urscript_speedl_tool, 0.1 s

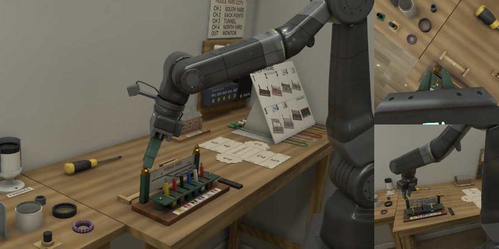R -61 362 935, -28 96 -3, -9 0 100, 26. Base. Camera 486, 2 28 96, 100 -8 0

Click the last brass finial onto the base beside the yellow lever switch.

speedl(in_tool([0.025, -0.003, -0.169, -0.03, 0.02, -0.01]), a=5)
rq_move(184)
set_base([0.000, 0.000, 0.00])
